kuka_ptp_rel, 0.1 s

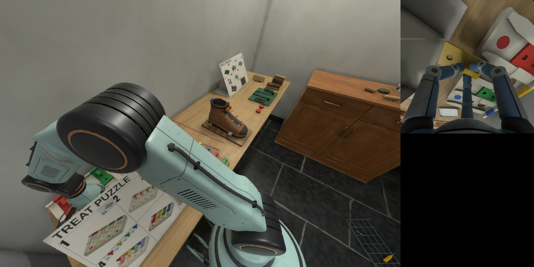R joints -29 29 94 -6 48 26, 444 261 84, 1 1 -100, 99 12 1, 12, tips 0 -14 144, 12 7 145, -12 7 145. Torso joints 217. Base. Camera 25 147 666, 43 -55 -72, -79 -62 0

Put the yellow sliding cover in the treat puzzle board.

PTP_REL {A1 0.21, A2 0.71, A3 -0.51, A4 0.04, A5 -0.20, A6 -0.21}
GRIP(0.0)
